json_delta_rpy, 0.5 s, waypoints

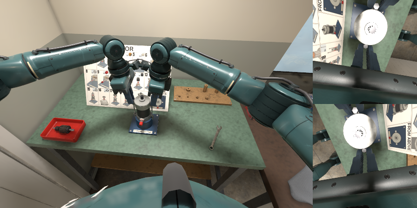R 506 61 1003, 0 15 -99, 100 -2 0, 10. L 510 152 1001, -1 -15 -99, -100 2 1, 10. Base. Head 6 46. Camera 110 8 1399, 69 7 -72, 11 -99 0

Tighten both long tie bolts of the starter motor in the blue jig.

{"right": {"position": {"x": 3.4, "y": 0.2, "z": 0.9}, "rotation": {"roll": 0.4, "pitch": 0.3, "yaw": 17.2}, "grip": 0.22}, "left": {"position": {"x": -3.4, "y": -0.7, "z": 1.1}, "rotation": {"roll": -0.1, "pitch": -0.4, "yaw": 17.5}, "grip": 0.23}, "head": {"pan": 0.0, "tilt": -0.2}}
